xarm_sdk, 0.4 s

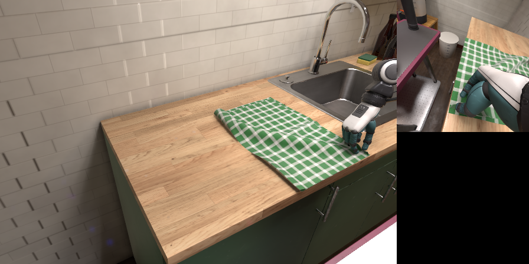R 553 -116 23, -25 -17 -95, 19 96 -22, 6, tips 15 32 124, 16 63 125, 6 44 74, -10 40 66. Camera 214 649 555, 72 -40 -57, -49 -87 0
arm.set_servo_cartesian([553.4, -115.8, 23.5, -167.0, -12.0, 166.2])
arm.set_gripper_position(55)
arm.move_thumb(15.4, 32.0, 124.0)
arm.move_index(15.6, 62.5, 125.5)
arm.move_middle(6.3, 43.8, 74.1)
arm.move_ring(-10.0, 40.1, 66.1)

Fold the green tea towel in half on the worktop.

arm.set_servo_cartesian([541.8, -154.5, 33.4, -167.1, -12.0, 166.2])
arm.set_gripper_position(180)
arm.move_thumb(15.4, 22.1, 124.9)
arm.move_index(14.7, 71.6, 125.5)
arm.move_middle(6.3, 43.8, 74.2)
arm.move_ring(-10.0, 40.1, 66.2)
